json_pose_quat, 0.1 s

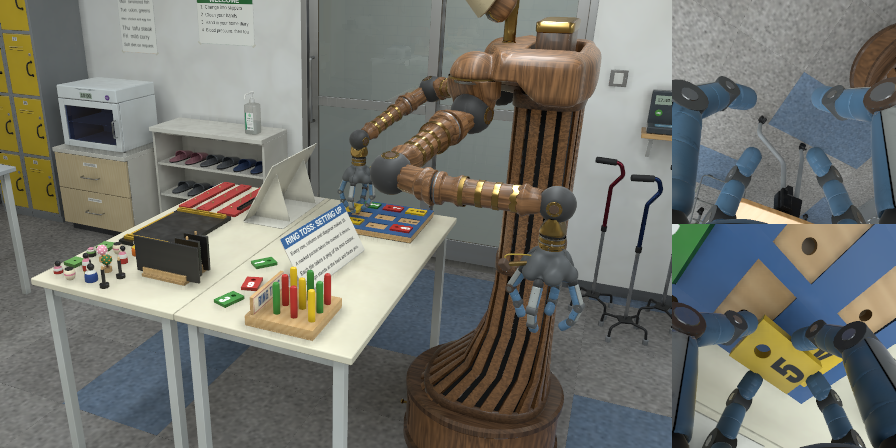R 620 -203 841, 0 0 -100, 0 100 0, 77, tips 0 -48 179, 24 0 178, 0 49 178, -47 0 178. L -225 738 996, 0 0 -100, 97 -23 0, 80, tips 0 49 179, 49 0 179, 0 -50 179, -50 0 179. Base. Camera -314 2165 1755, 37 -85 -37, -92 -40 1
{"right": {"position": [0.620, -0.203, 0.841], "rotation": [0.001, 0.001, 1.000, 0.001], "gripper": 0.077, "thumb": [0.000, -0.048, 0.179], "index": [0.024, 0.000, 0.178], "middle": [0.000, 0.049, 0.178], "ring": [-0.047, 0.000, 0.178]}, "left": {"position": [-0.225, 0.738, 0.996], "rotation": [0.002, -0.783, -0.622, 0.001], "gripper": 0.080, "thumb": [0.000, 0.049, 0.179], "index": [0.049, 0.000, 0.179], "middle": [0.000, -0.050, 0.179], "ring": [-0.050, 0.000, 0.179]}, "base": [0.000, 0.000, 0.000]}

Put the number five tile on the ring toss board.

{"right": {"position": [0.593, -0.220, 0.841], "rotation": [0.000, -0.165, 0.986, 0.000], "gripper": 0.062, "thumb": [0.000, -0.040, 0.177], "index": [0.015, 0.000, 0.173], "middle": [-0.001, 0.037, 0.175], "ring": [-0.036, 0.000, 0.175]}, "left": {"position": [-0.225, 0.738, 0.995], "thumb": [0.000, 0.049, 0.180], "middle": [0.000, -0.049, 0.179], "ring": [-0.049, 0.000, 0.179]}}
